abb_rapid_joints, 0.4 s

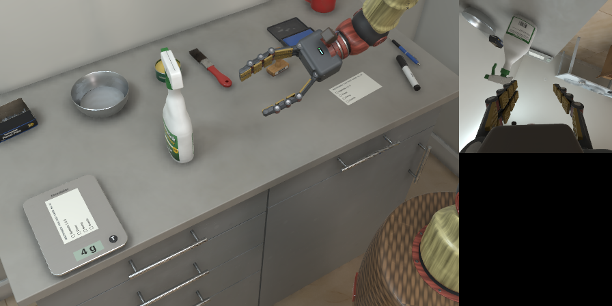R joints 59 16 24 112 74 80 3, 477 -229 228, 73 62 -28, -68 62 -40, 83. Torso joints 264. Camera 322 626 1019, 16 -64 -75, -97 -25 0
MoveAbsJ [58.8,15.8,24.4,112.2,74.5,79.6,2.7], vmax, fine, tool0;
g_MoveTo 82.8;
Set_torso [264.5];

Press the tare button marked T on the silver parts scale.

MoveAbsJ [44.9,9.3,27.0,116.3,82.0,65.0,-8.7], vmax, fine, tool0;
g_MoveTo 24.5;
